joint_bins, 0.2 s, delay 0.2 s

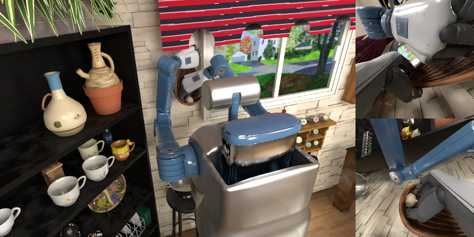R joints 85 19 -37 127 76 -102 -7, 537 21 1410, 61 0 -80, 0 100 0, 37, tips 21 25 177, 22 107 178, 9 62 106, -14 57 94, -30 55 84. L joints 76 -6 -9 128 39 -104 -67, 615 8 1624, 99 -15 -4, 15 99 -4, 44, tips 21 -31 176, 30 -98 178, 6 -95 177, -18 -95 173, -40 -94 155. Torso joints 430. Camera -627 396 1904, 86 -22 -46, -27 -96 -6

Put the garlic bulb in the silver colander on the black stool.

128 128 128 128 128 128 128 70 128 128 128 128 128 128 128 128 128 128 128 128 128 128 128 128 128 128 128 128 128 128 54 128 128 128 128 128 128 128 128 128 128 128 128 128 128 128 128
